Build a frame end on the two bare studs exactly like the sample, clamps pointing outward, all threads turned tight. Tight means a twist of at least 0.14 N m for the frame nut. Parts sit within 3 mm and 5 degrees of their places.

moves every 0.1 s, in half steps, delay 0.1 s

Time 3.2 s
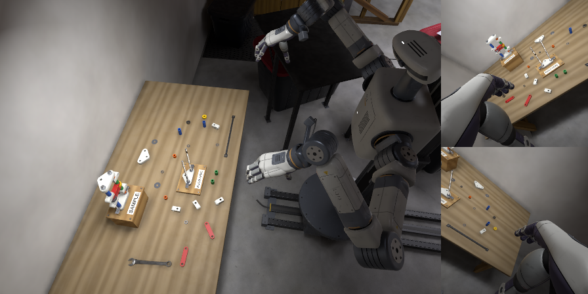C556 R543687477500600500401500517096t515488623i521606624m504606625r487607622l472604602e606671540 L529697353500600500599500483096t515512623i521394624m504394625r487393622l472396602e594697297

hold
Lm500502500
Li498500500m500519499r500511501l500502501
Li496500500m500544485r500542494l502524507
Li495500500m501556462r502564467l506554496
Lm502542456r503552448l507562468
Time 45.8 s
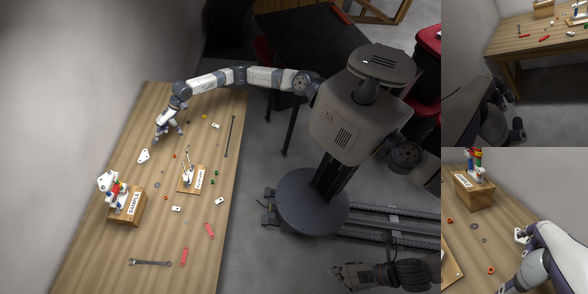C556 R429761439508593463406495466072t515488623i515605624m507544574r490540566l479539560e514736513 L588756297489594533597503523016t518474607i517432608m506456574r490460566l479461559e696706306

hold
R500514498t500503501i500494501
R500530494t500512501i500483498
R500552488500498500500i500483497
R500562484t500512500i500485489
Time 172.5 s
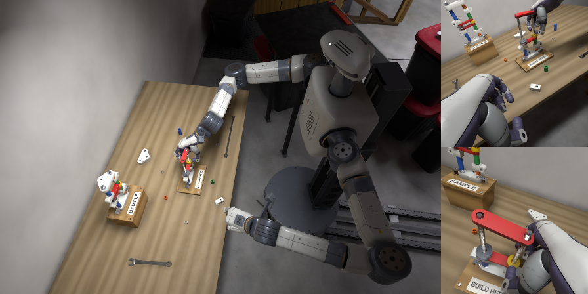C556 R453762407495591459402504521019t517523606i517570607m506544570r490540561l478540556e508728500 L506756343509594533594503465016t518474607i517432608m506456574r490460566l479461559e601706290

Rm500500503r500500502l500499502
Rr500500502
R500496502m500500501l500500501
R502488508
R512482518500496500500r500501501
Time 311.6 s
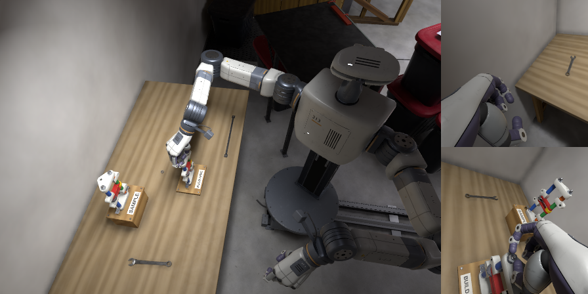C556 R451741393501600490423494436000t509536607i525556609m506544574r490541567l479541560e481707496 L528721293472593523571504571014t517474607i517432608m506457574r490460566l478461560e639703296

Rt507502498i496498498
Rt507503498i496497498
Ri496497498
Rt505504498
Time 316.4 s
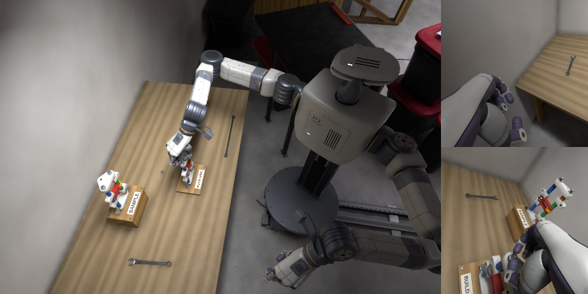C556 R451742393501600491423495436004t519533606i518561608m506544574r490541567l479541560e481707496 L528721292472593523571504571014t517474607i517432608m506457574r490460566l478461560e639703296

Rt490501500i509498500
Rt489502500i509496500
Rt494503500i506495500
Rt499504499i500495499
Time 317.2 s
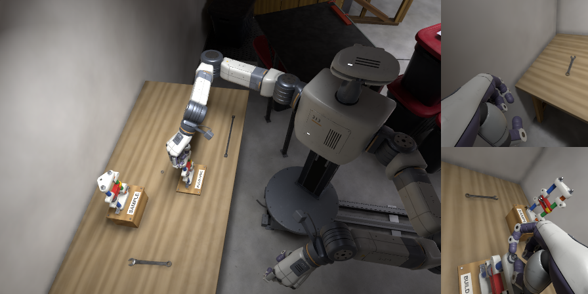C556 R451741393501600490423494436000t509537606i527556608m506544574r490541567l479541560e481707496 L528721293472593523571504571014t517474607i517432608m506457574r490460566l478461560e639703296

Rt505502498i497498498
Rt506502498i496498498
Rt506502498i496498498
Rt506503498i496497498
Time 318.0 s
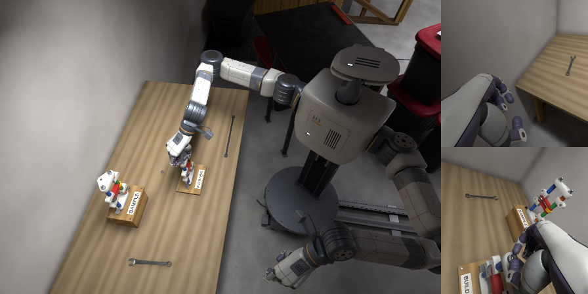C556 R451741393501600490423494436002t516535606i519558608m506544574r490541567l479541560e481707496 L528721292472593523571504571014t517474607i517432608m506457574r490460566l478461560e639703296

Rt502498500i500505500
Rt500497500
Rt496498500i503503500
Rt492500500i508499500
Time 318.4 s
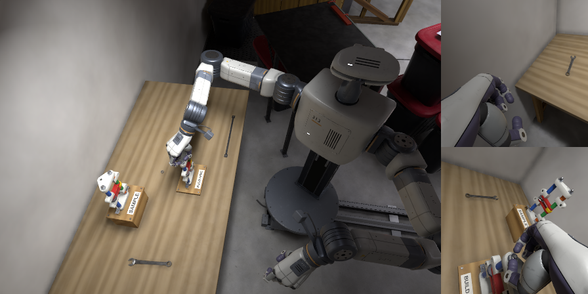C556 R451742393501600491423495436006t518532606i518563608m506544574r490541567l479541560e481707496 L528721292472593523571504571014t517474607i517432608m506457574r490460566l478461560e639703296

Rt490502500i510496500
Rt492503500i507495499
Rt496504500i502495499
Rt502505500i498495499
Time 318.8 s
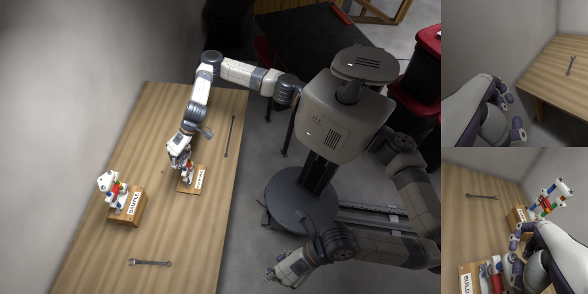C556 R451742393501600491423494436003t509534606i528560608m506544574r490541567l479541560e481707496 L528721292472593523571504571014t517474607i517432608m506457574r490460566l478461560e639703296

Rt504506499i496494499
Rt505504499
Ri497497499
hold
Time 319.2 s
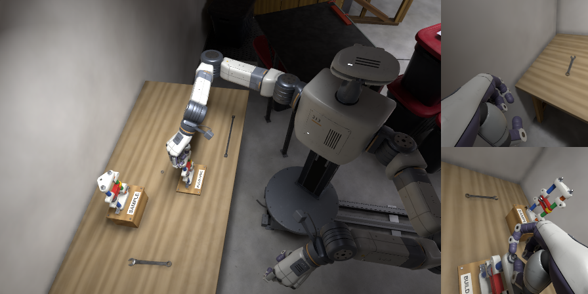C556 R451741393501600490423494436000t509537607i526556608m506544574r490541567l479541560e481707496 L528721293472593523571504571014t517474607i517432608m506457574r490460566l478461560e639703296

Rt505503498i496498498
Rt506503498i496498498
Rt507503498i496498498
Rt506503498i496497498
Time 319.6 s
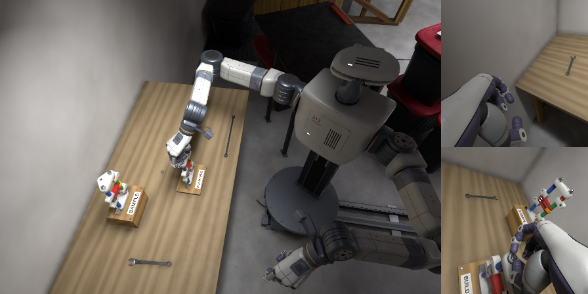C556 R451741393501600490423494436001t513535607i522558609m506544574r490541567l479541560e481707496 L528721292472593523571504571014t517474607i517432608m506457574r490460566l478461560e639703296

Rt505503498
Rt504503498
Rt502499499i499501499
Rt502498499i499504499
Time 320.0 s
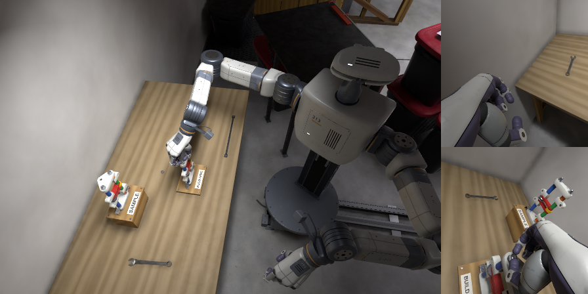C556 R451741393501600490423494436002t517535606i518558608m506544574r490541567l479541560e481707496 L528721292472593523571504571014t517474607i517432608m506457574r490460566l478461560e639703296

Rt501497500i499505500
Rt498498500i502504500
Rt493499500i506501500
R500500500t490501500i510497500
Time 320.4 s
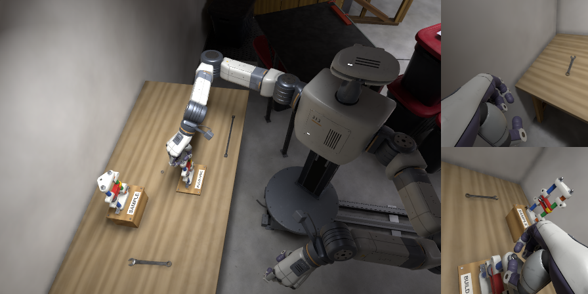C556 R451742393501600491423494436006t517532606i519563608m506544574r490541567l479541560e481707496 L528721292472593523571504571014t517474607i517432608m506457574r490460566l478461560e639703296

Rt490502500i509496500
Rt495503500i505495500
Rt500505500i499495499
Rt504506499i496494498
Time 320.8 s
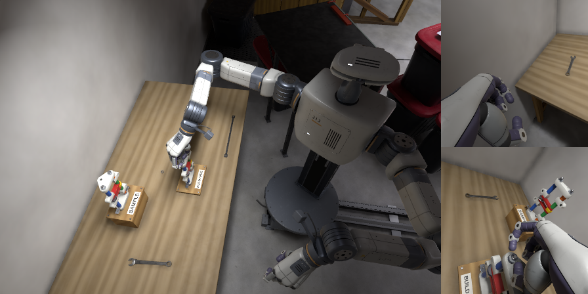C556 R451742393501600491423494436003t507534606i529559608m506544574r490541567l479541560e481707496 L528721292472593523571504571014t517474607i517432608m506457574r490460566l478461560e639703296

Rt505505500i496495499
Rt504503499
Rt504503499i497497499
Rt505503498i497497498
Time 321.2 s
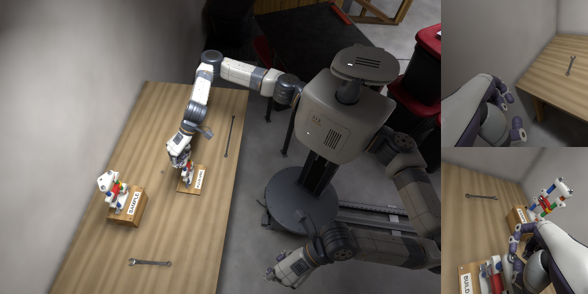C556 R451741393501600490423494436000t509537607i526556608m506544574r490541567l479541560e481707496 L528721293472593523571504571014t517474607i517432608m506457574r490460566l478461560e639703296

Rt505503498i496498498
Rt506503498i496498498
Rt506503498i496497498
Rt506503498i497497498
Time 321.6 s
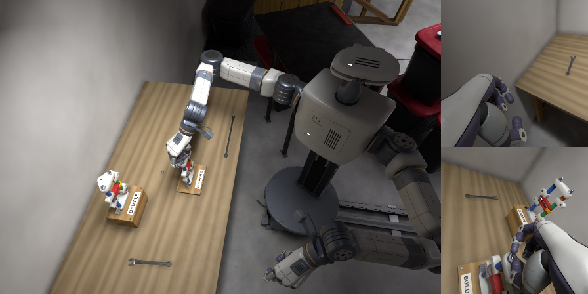C556 R451742393501600490423494436001t514535607i522558608m506544574r490541567l479541560e481707496 L528721293472593523571504571014t517474607i517432608m506457574r490460566l478461560e639703296

hold
Rt503499500i499500500
Rt502498499i499502499
Rt502497499i499505499
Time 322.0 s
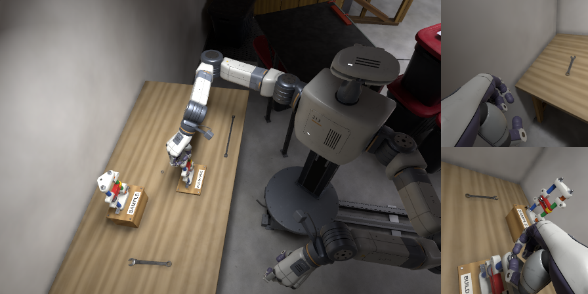C556 R451741393501600490423494436002t518535606i519558608m506544574r490541567l479541560e481707496 L528721292472593523571504571014t517474607i517432608m506457574r490460566l478461560e639703296

Rt499497500i500504500
Rt495499500i504502500
R500500500t491501500i508499500
Rt489502500i509496500
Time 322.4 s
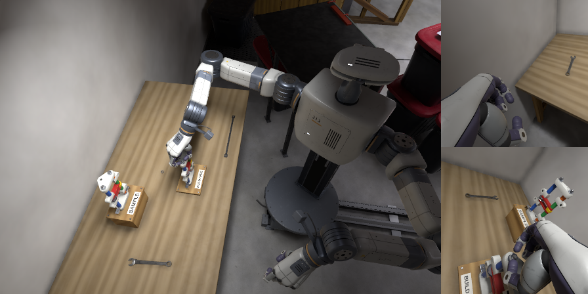C556 R451742393501600491423495436007t517532606i519563608m506544574r490541567l479541560e481707496 L528721292472593523571504571014t517474607i517432608m506457574r490460566l478461560e639703296

Rt492503500i506496500
Rt498504500i502495500
Rt503506500i498494499
Rt505506499i496494498
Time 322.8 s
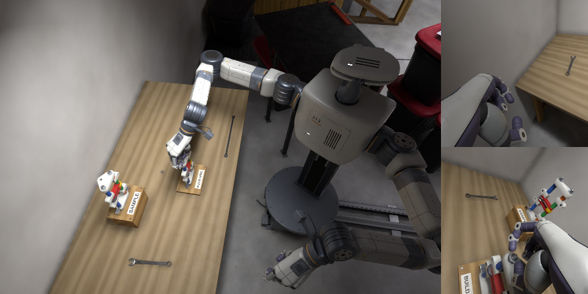C556 R451742393501600491423494436000t507536606i528557608m506544574r490541567l479541560e481707496 L528721292472593523571504571014t517474607i517432608m506457574r490460566l478461560e639703296

Ri496496499
Rt504503499
Rt505502498i497497498
Rt506502498i497497498
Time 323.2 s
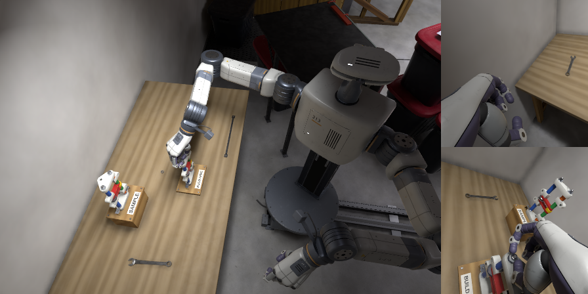C556 R451741393501600490423494436000t509536607i525556609m506544574r490541567l479541560e481707496 L528721292472593523571504571014t517474607i517432608m506457574r490460566l478461560e639703296

Rt506503498i496498498
Rt506503498i496498498
Rt506503498i496497498
hold
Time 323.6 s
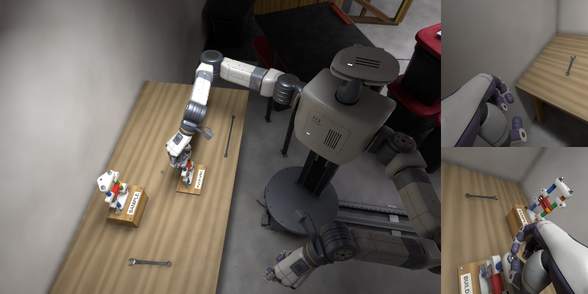C556 R451742393501600490423494436001t514535606i521558608m506544574r490541567l479541560e481707496 L528721292472593523571504571014t517474607i517432608m506457574r490460566l478461560e639703296

Rt504503498
Rt502499500i499501500
Rt502498500i499504500
Rt501497500i500505500
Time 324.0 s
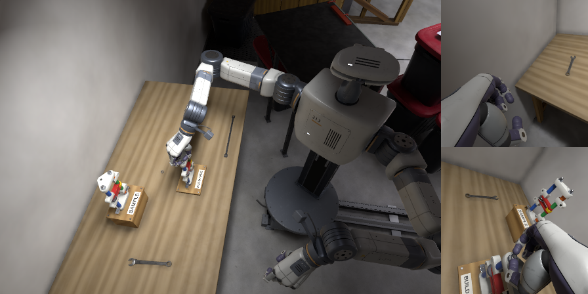C556 R451742393501600490423494436002t518534606i518559608m506544574r490541567l479541560e481707496 L528721292472593523571504571014t517474607i517432608m506457574r490460566l478461560e639703296

Rt497498500i503504500
Rt492500500i507500500
Rt489502500i509497500
Rt491502500i508496499
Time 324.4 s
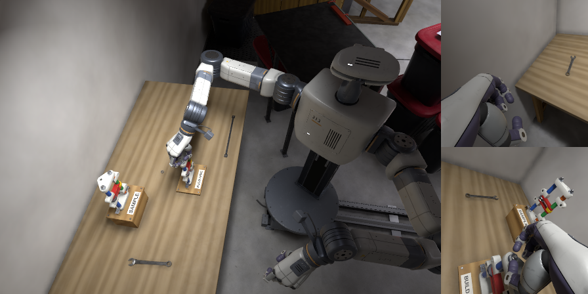C556 R451742393501600491423494436006t514532606i523562608m506544574r490541567l479541560e481707496 L528721292472593523571504571014t517474607i517432608m506457574r490460566l478461560e639703296

Rt496503500i503495499
Rt501505500i499494499
Rt504506499i496494499
Rt504505499i496495499
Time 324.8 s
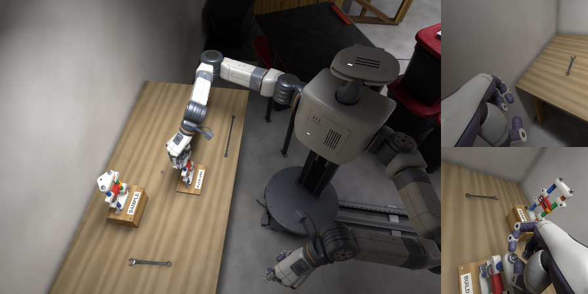C556 R451742393501600491423494436000t508535606i528557608m506544574r490541567l479541560e481707496 L528721292472593523571504571014t517474607i517432608m506457574r490460566l478461560e639703296

Rt504503499i497497499
Rt505503498i497497498
Rt505503498i497498498
Rt506503498i496498498
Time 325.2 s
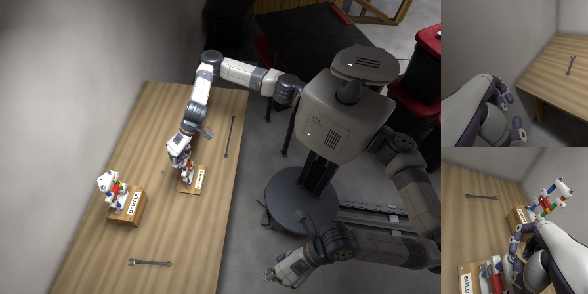C556 R451742393501600490423494436000t510536607i525556608m506544574r490541567l479541560e481707496 L528721292472593523571504571014t517474607i517432608m506457574r490460566l478461560e639703296

Rt506503498i496498498
Rt506503498i496497498
Rt505503498i497497498
Rt504503498
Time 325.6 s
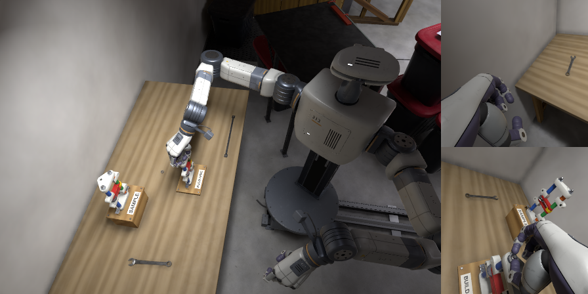C556 R451742393501600490423494436001t515535607i520558608m506544574r490541567l479541560e481707496 L528721292472593523571504571014t517474607i517432608m506457574r490460566l478461560e639703296

Rt502499500i499500500
Rt502498499i499503499
Rt501497499i499505499
Rt499498500i501504500
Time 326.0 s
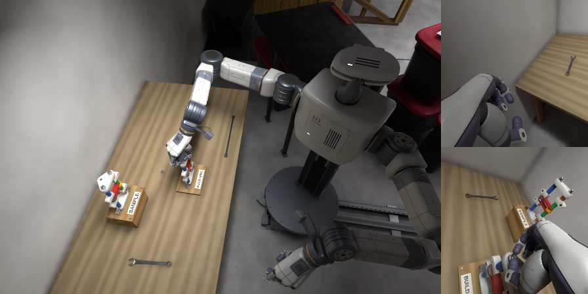C556 R451742393501600491423494436002t518534606i518559608m506544574r490541567l479541560e481707496 L528721292472593523571504571014t517474607i517432608m506457574r490460566l478461560e639703296

Rt494499500i505502500
Rt490501500i509498500
Rt490502500i510496500
Rt494503500i506495500
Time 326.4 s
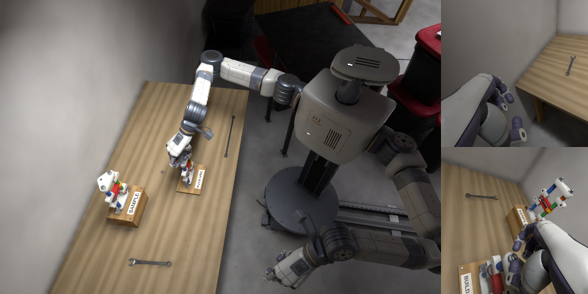C556 R451742393501600491423494436005t511533605i525562608m506544574r490541567l479541560e481707496 L528721292472593523571504571014t517474607i517432608m506457574r490460566l478461560e639703296

Rt499504500i500495500
Rt503506500i496494499
Rt504506499i496494498
Rt504504499i497496499
